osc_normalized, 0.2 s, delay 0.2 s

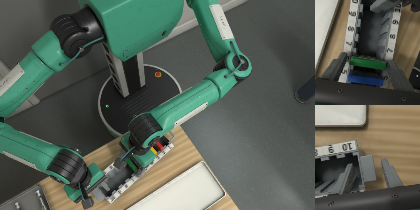R 489 -453 57, 33 4 -94, 10 -99 0, 50. L 477 -314 85, 3 -35 -94, -100 -10 0, 76. Camera 670 -345 892, -35 26 -90, 59 81 0

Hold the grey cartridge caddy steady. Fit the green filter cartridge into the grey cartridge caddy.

[-0.029, -0.003, 0.075, 0.000, 0.000, 0.000, 0.08, -0.004, 0.021, 0.053, 0.000, 0.000, 0.000, -0.38]
